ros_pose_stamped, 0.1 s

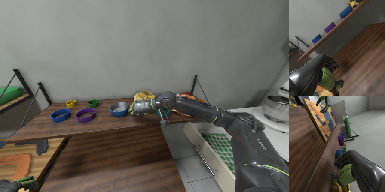R 535 -181 1094, 59 1 -81, 26 95 20, 24, tips 15 27 124, 21 66 126, 4 67 126, -13 67 122, -27 70 109. L 397 299 968, 22 -12 -97, -88 40 -25, 41, tips 15 -19 124, 21 -75 126, 4 -75 125, -13 -75 122, -28 -76 109. Base. Head -24 28. Camera 105 -36 1460, 81 -36 -47, -41 -91 0
right_pose: {position: {x: 0.5351, y: -0.1809, z: 1.0939}, orientation: {x: 0.155, y: 0.938, z: 0.056, w: 0.305}}
right_gripper: {position: 0.0244}
right_thumb: {thumb_x: 0.0147, thumb_y: 0.0271, thumb_z: 0.1241}
right_index: {index_x: 0.0209, index_y: 0.0664, index_z: 0.1255}
right_middle: {middle_x: 0.0039, middle_y: 0.0665, middle_z: 0.1257}
right_ring: {ring_x: -0.0127, ring_y: 0.0674, ring_z: 0.1221}
right_little: {little_x: -0.0274, little_y: 0.0696, little_z: 0.1091}
left_pose: {position: {x: 0.3974, y: 0.2986, z: 0.9682}, orientation: {x: -0.535, y: 0.835, z: -0.111, w: 0.063}}
left_gripper: {position: 0.0407}
left_thumb: {thumb_x: 0.0151, thumb_y: -0.0190, thumb_z: 0.1244}
left_index: {index_x: 0.0209, index_y: -0.0746, index_z: 0.1257}
left_middle: {middle_x: 0.0043, middle_y: -0.0749, middle_z: 0.1253}
left_ring: {ring_x: -0.0128, ring_y: -0.0748, ring_z: 0.1218}
left_little: {little_x: -0.0279, little_y: -0.0765, little_z: 0.1095}
base: {forward: 0.0000, left: 0.0000, turn_left: 0.000}
head: {pan: -0.418, tilt: 0.489}

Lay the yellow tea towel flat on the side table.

right_pose: {position: {x: 0.5387, y: -0.1814, z: 1.0930}, orientation: {x: 0.155, y: 0.938, z: 0.056, w: 0.305}}
right_gripper: {position: 0.0250}
right_thumb: {thumb_x: 0.0148, thumb_y: 0.0267, thumb_z: 0.1241}
right_index: {index_x: 0.0209, index_y: 0.0671, index_z: 0.1247}
right_middle: {middle_x: 0.0039, middle_y: 0.0666, middle_z: 0.1258}
right_little: {little_x: -0.0270, little_y: 0.0694, little_z: 0.1091}
left_pose: {position: {x: 0.3973, y: 0.2988, z: 0.9682}, orientation: {x: -0.535, y: 0.835, z: -0.111, w: 0.063}}
left_gripper: {position: 0.0411}
left_thumb: {thumb_x: 0.0152, thumb_y: -0.0191, thumb_z: 0.1245}
left_index: {index_x: 0.0209, index_y: -0.0747, index_z: 0.1257}
left_middle: {middle_x: 0.0043, middle_y: -0.0756, middle_z: 0.1251}
left_ring: {ring_x: -0.0130, ring_y: -0.0750, ring_z: 0.1217}
left_little: {little_x: -0.0276, little_y: -0.0763, little_z: 0.1094}
base: {forward: 0.0000, left: 0.0001, turn_left: 0.000}
head: {pan: -0.416, tilt: 0.489}
